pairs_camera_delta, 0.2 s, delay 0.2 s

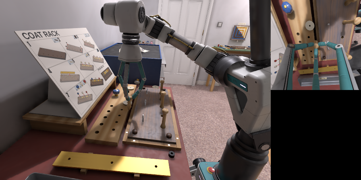R -24 26 568, -4 91 42, 72 32 -62, 16, tips 0 -14 199, 13 8 199, -12 7 199. Base. Camera 362, 3 -91 -42

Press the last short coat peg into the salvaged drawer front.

position x=+119 y=+8 z=-14 rotation rx=+0.8 ry=-19.1 rz=-9.4 grip=-3 thumb thumb_x=+0 thumb_y=+20 thumb_z=-8 index index_x=-26 index_y=-15 index_z=-13 middle middle_x=+27 middle_y=-16 middle_z=-13 | base forward=+0 left=+0 turn_left=+0.0
